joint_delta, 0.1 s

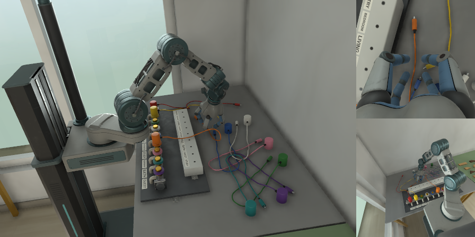R joints 33 -45 37 106 -28 37 58, 533 113 30, -13 36 -93, 85 -45 -29, 52, tips 0 -32 158, 32 0 157, 0 39 159, -35 0 158. Torso joints 584. Base. Camera 291 -1046 782, 7 85 -52, 98 -14 -10

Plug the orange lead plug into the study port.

R493499484511476492527495t500500499i501500500m500494499r502500500 B500500500
